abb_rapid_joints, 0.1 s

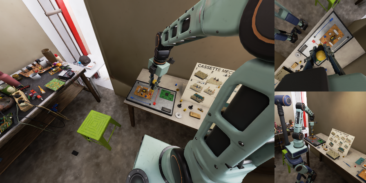R joints -24 13 6 111 1 56 -121, 394 210 1003, -2 3 -100, 51 86 1, 28. Torso joints 335. Base. Camera -12 162 1463, 56 22 -80, 37 -93 0
MoveAbsJ [-23.6,13.2,5.8,111.4,0.9,55.8,-120.6], vmax, fine, tool0;
g_MoveTo 28.2;
Set_torso [335.0];
Set_base [0.0,0.0,0.0];

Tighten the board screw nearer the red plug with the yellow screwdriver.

MoveAbsJ [-26.6,12.9,2.4,112.1,2.0,54.8,-92.4], vmax, fine, tool0;
g_MoveTo 19.1;
Set_base [0.0,0.2,0.0];
